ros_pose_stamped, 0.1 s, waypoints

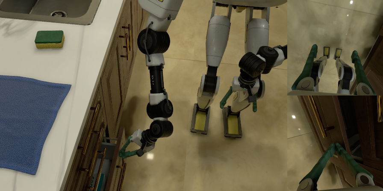R 557 -472 219, 13 -65 -75, -13 -76 64, 0. L 355 5 400, 0 0 -100, 0 -100 0, 124. Camera 1305 -263 1518, -64 -10 -76, -15 99 0
right_pose: {position: {x: 0.5566, y: -0.4723, z: 0.2195}, orientation: {x: 0.933, y: -0.038, z: 0.082, w: 0.347}}
right_gripper: {position: 0.0000}
left_pose: {position: {x: 0.3547, y: 0.0050, z: 0.4004}, orientation: {x: -1.000, y: 0.000, z: 0.001, w: 0.002}}
left_gripper: {position: 0.1240}

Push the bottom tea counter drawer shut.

right_pose: {position: {x: 0.5560, y: -0.5279, z: 0.2202}, orientation: {x: 0.913, y: -0.041, z: 0.093, w: 0.396}}
right_gripper: {position: 0.0002}
left_pose: {position: {x: 0.3546, y: 0.0043, z: 0.4000}, orientation: {x: -1.000, y: 0.000, z: 0.000, w: 0.000}}
